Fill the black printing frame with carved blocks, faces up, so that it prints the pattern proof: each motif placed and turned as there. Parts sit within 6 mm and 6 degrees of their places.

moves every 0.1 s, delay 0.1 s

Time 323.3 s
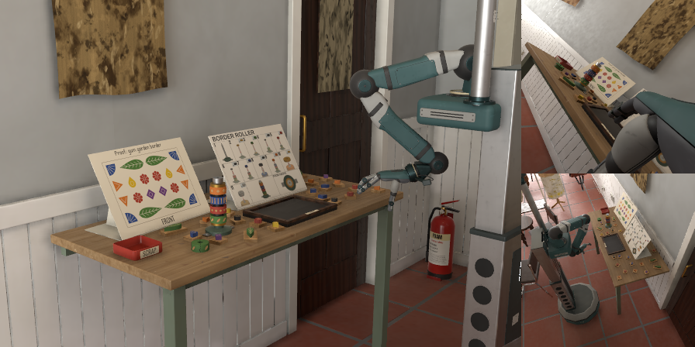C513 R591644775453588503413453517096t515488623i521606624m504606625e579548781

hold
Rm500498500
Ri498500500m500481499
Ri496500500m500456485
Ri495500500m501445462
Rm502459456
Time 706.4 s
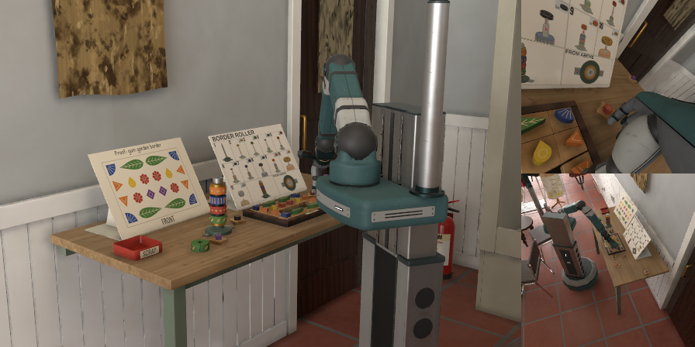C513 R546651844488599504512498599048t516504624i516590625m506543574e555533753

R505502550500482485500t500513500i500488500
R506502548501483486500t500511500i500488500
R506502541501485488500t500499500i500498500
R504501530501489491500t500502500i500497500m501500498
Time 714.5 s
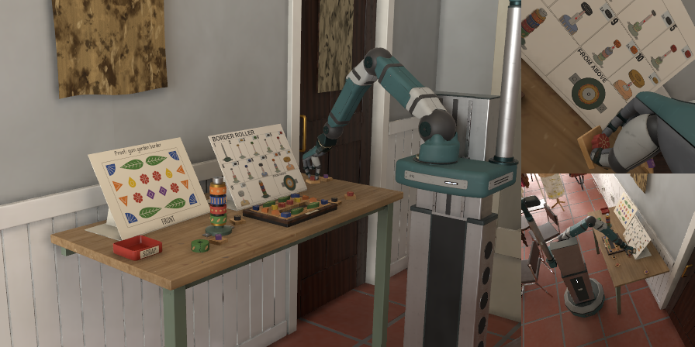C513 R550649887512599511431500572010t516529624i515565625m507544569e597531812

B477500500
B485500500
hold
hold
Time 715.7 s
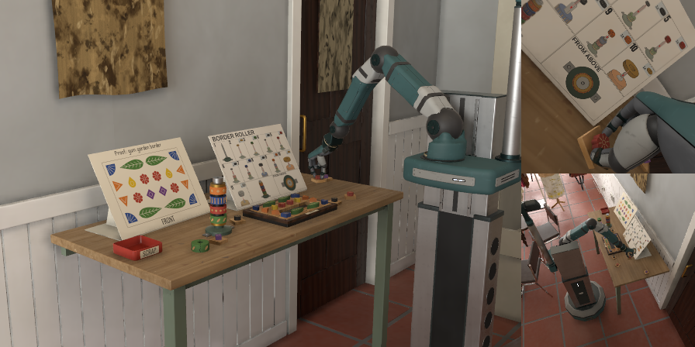C513 R552649884511599512426500567010t516529624i515565625m507544569e601527815

R479500445500490500500
R481501442500490500500
R483500441499489500500
R485500440499489499500
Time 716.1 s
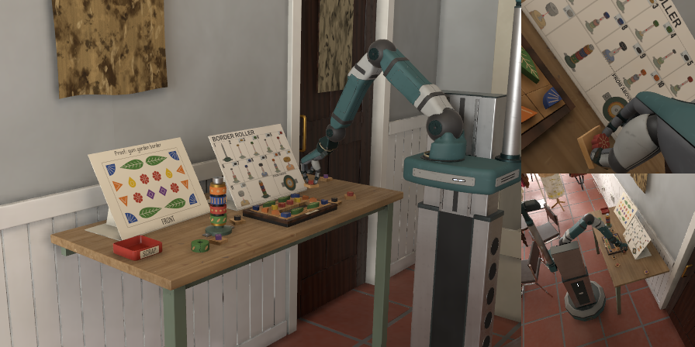C513 R543649861509599514417500556010t516529624i515565625m507544569e597522805

R488500439499489500500
R492500442500490500500
R495500448499491500500
R497500461499493500500
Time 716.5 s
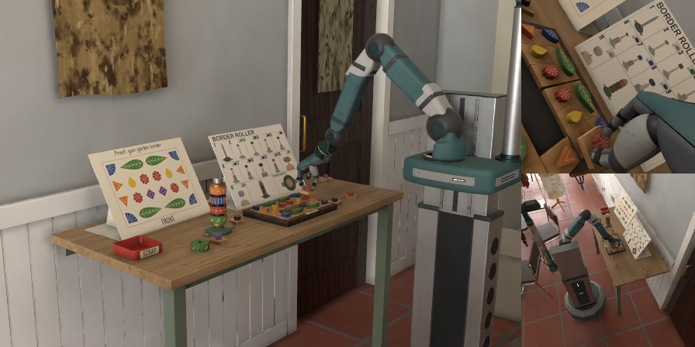C513 R539649836507599516409500541010t516529624i515565625m507544569e594517795

R498500473500495500500
R499500485
hold
R499500498499500500500
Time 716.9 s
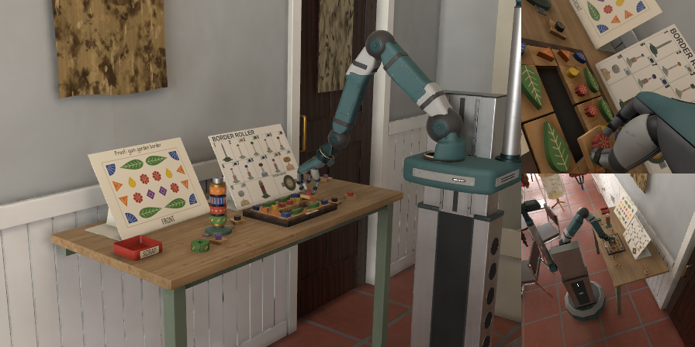C513 R539649827506599516407500536010t516529624i515565625m507544569e593516792

Rt499504499
R499501500
R496505498501498500500
R494510496502496500500
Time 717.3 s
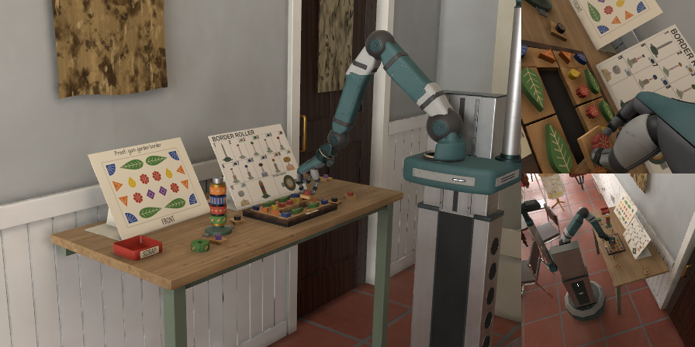C513 R538649826506599516407500535010t515529624i515565625m507544569e592517792

R495512497502497500500
R498512498
R500511499
R501509500
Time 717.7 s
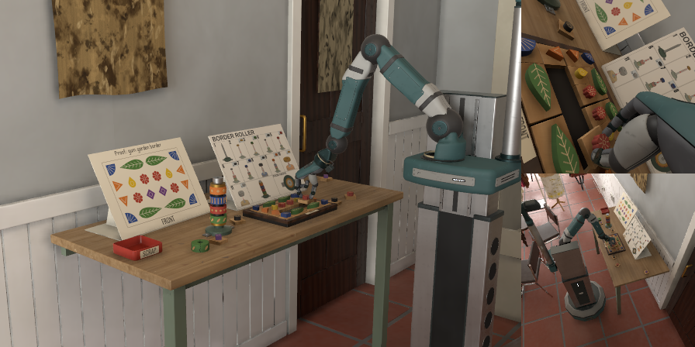C513 R537655825505598518405499532010t515529624i515565625m507544569e589521794

R502507500501499500500
R503505501
R503504501500500500500
R502503500
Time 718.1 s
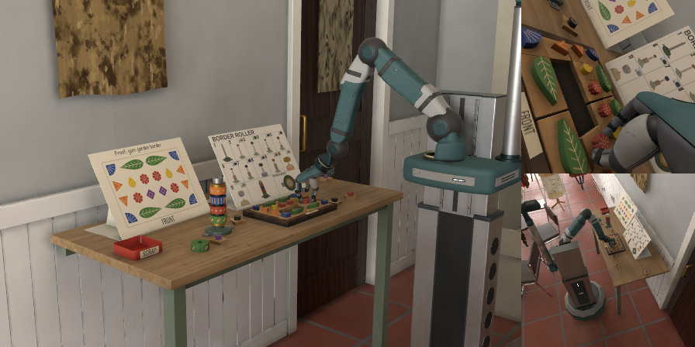C513 R537657826505598519405499531010t515529624i515565625m507544569e588522795

R501502500
hold
hold
Rt500503500i500496499
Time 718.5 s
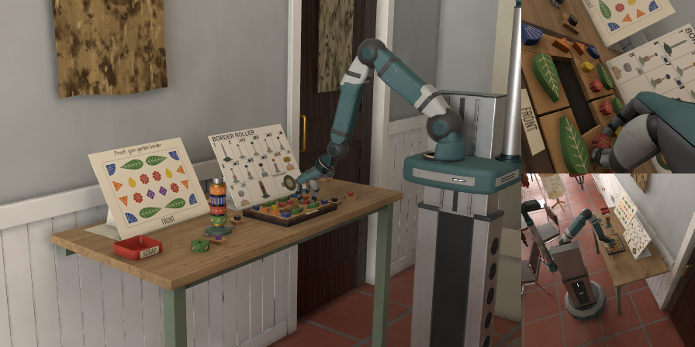C513 R538658826505598519405499532010t515529624i515565625m507544569e587523795

Rt500501500i500499500
Rt500499500i500501500
Rt500497500i500503500
hold
hold
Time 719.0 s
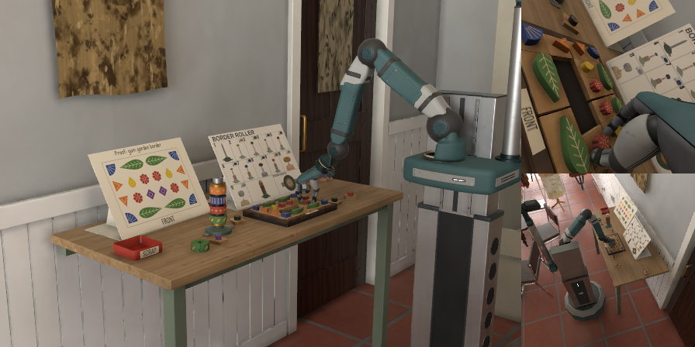C513 R538658826505598519405499532013t515528624i515568626m507544569e587523795

R500499500t500499500m500500501
R500491500500500500500t500499500m500500502
R502483503500501500500
R511482515499505500500m500500502
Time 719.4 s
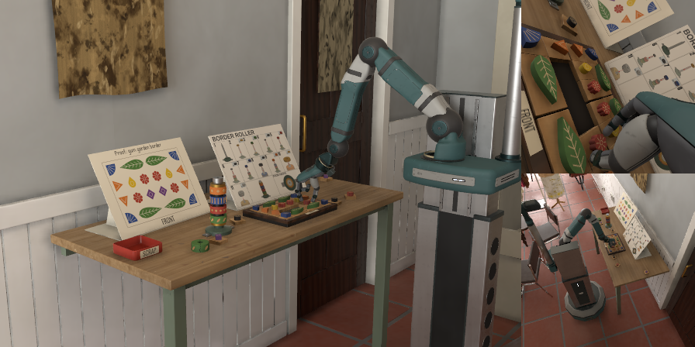C513 R538655826505598518405499532015t515526624i515569626m507543570e590520794

R520484529499510500500m500500502
R529490539499513500500m500500502
R536495543499515501500m500500502
R541499544498516501500m499500502
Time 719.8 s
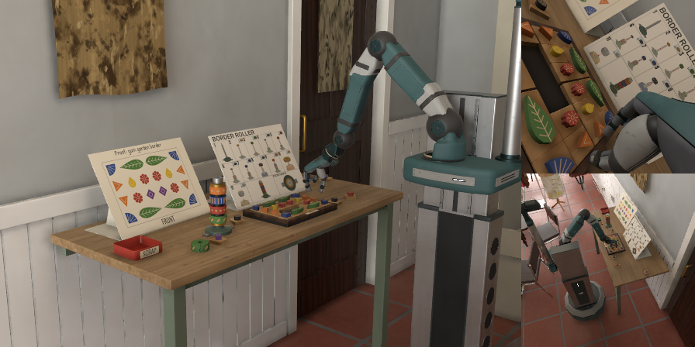C513 R548650839507598516411499546015t515526624i515569626m507543572e596517797

R543500543498517500500
R546500541498517501500
R548499539499516501500m500500501
R546500534499515500500
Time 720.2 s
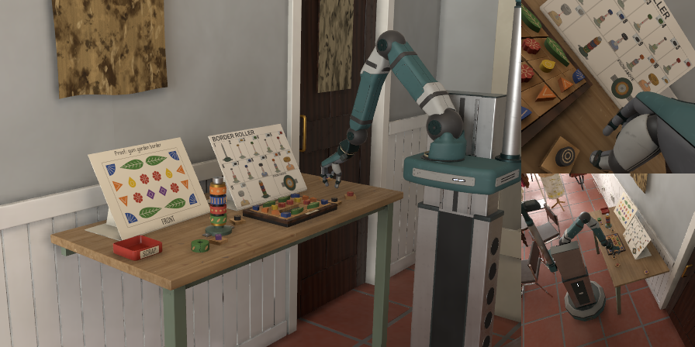C513 R566650855509599510426500567015t515526624i515569626m506543573e605516805

R542500529499513500500
R534500521500510500500
R525500514500507500500
R514500507
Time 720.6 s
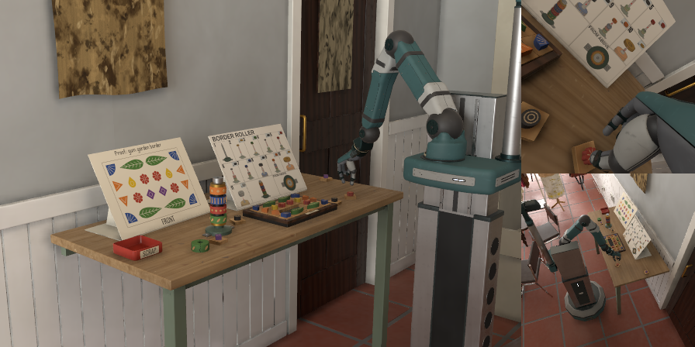C513 R582650866510599507439500579015t515526624i515569626m506543574e613516811

R505500503501501500500
hold
R501500501500500500500
hold
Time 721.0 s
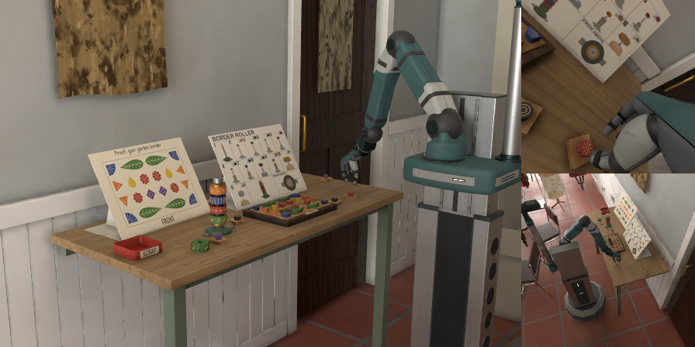C513 R584650867510599508440500580015t515526624i515569626m506543574e615516812

hold
R500507500501498499500t500495500i500503500
R500515501502496498500
R500518501502496498500
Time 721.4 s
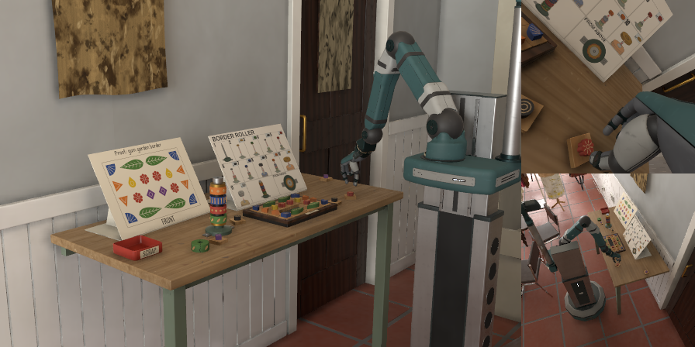C513 R584652867511599509439500579018t515524624i515570626m506543574e614517812

R500517501501497498500
R500514500
R500511500
R500509500
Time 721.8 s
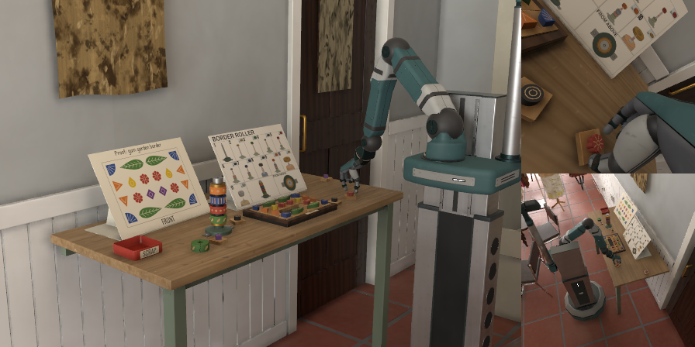C513 R584659868513599510436500577021t515521624i515572626m506543574e612523818

R500507500
hold
R500501499
hold
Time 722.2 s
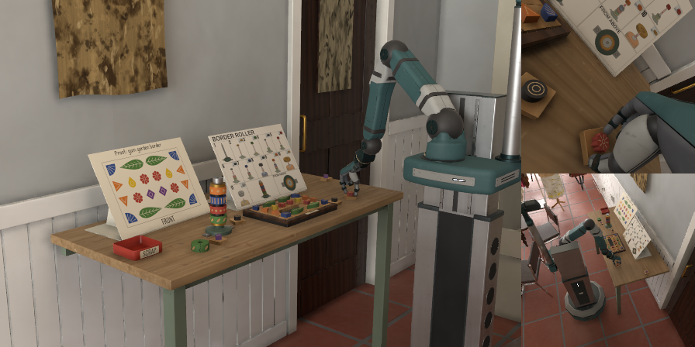C513 R584661867513599510436500577021t515521624i515572626m506543574e611525819

hold
Rt501506500i500494500
hold
Ri500494500
Rt500504500i500494500
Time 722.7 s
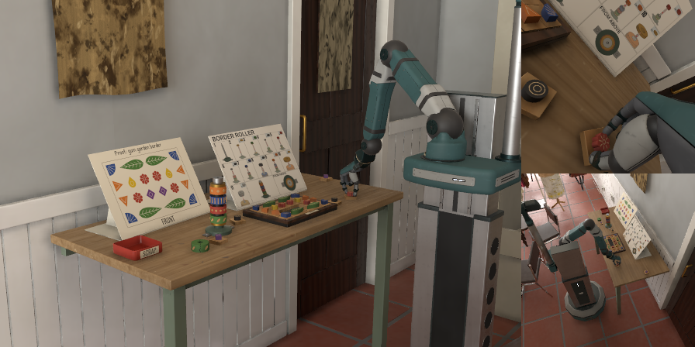C513 R584661867513599510436500577014t515526624i515567626m506543574e611525819

Rt500504500i500494500
Rt499500500i500497499
Rt500503499i501495498m500500499
Rt500504499m500500497
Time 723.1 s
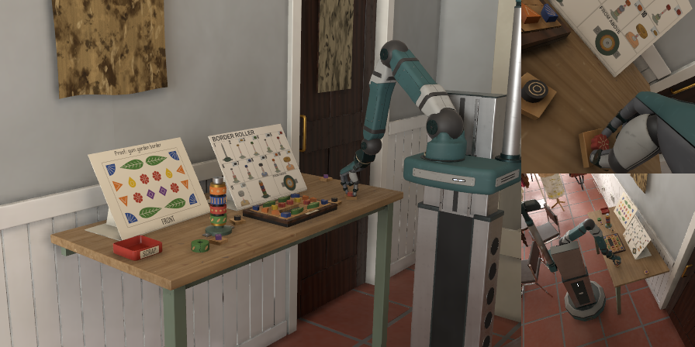C513 R584661867513599510436500577012t515526625i515564625m506543574e611525819

R500499500t501506499i501495499
R500491500m500500497
R498482499
R489475495500497500500i500495499m500500497
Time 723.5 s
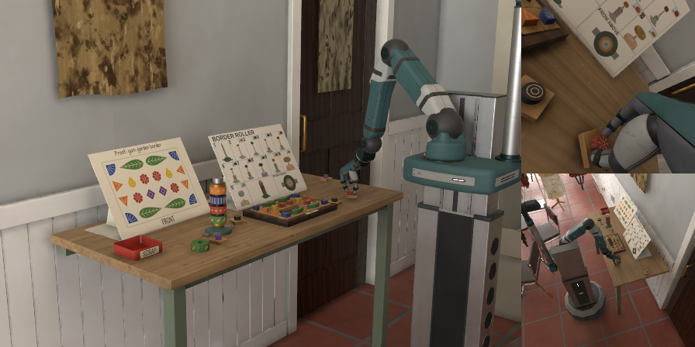C513 R584659867513599510436500577011t515527625i516564626m506543571e611523818

R477473489500493500500
R463481481500489499500
R453491474500487499500
R450497470500486500500
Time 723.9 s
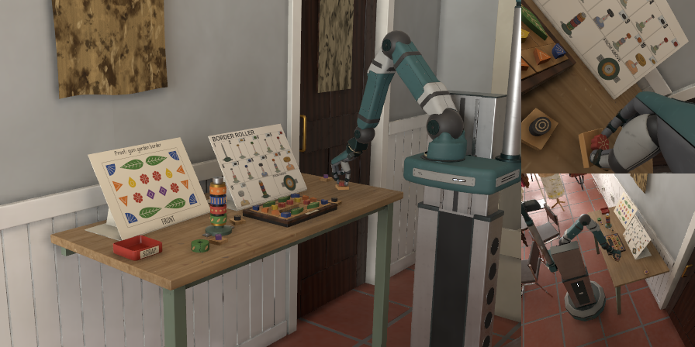C513 R569649860512598513425501566011t515527625i515564626m506543568e608516808

R450500466500485500500
R451501462500485500500
R453500460500485500500
R455500457500486500500
